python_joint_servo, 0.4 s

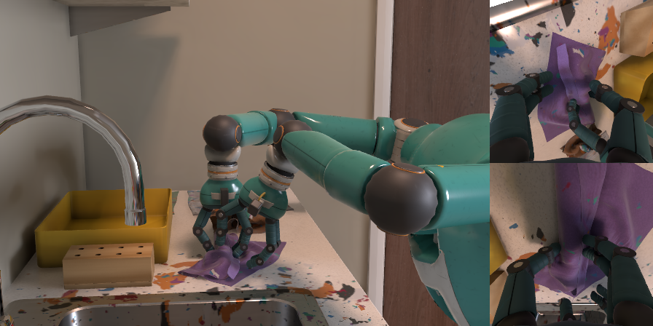R joints 119 35 -73 74 96 -94 -116, 556 0 18, 0 0 -100, -100 -1 0, 31, tips 0 -24 145, 12 23 147, -12 24 147. L joints 107 63 -63 117 -103 80 54, 535 86 47, 41 -19 -89, 81 -37 45, 55, tips 0 36 146, 12 -35 146, -12 -36 146. Torso joints 393. Base. Camera 637 1159 412, -11 -98 -18, -99 11 -1
right.servo_j([2.072, 0.616, -1.283, 1.296, 1.674, -1.642, -2.016])
right.gripper.move(0.031)
right.move_thumb(0.000, -0.024, 0.145)
right.move_index(0.012, 0.023, 0.147)
right.move_middle(-0.012, 0.024, 0.147)
left.servo_j([1.876, 1.105, -1.101, 2.035, -1.793, 1.402, 0.949])
left.gripper.move(0.055)
left.move_thumb(0.000, 0.036, 0.146)
left.move_index(0.012, -0.035, 0.146)
left.move_middle(-0.012, -0.036, 0.146)
torso.move(0.393)
base.move(0.000, 0.000, 0.000)

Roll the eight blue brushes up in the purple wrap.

right.servo_j([2.072, 0.618, -1.282, 1.299, 1.673, -1.641, -2.013])
right.gripper.move(0.030)
left.servo_j([1.832, 1.118, -1.104, 2.078, -1.862, 1.334, 0.925])
left.move_thumb(0.000, 0.037, 0.146)
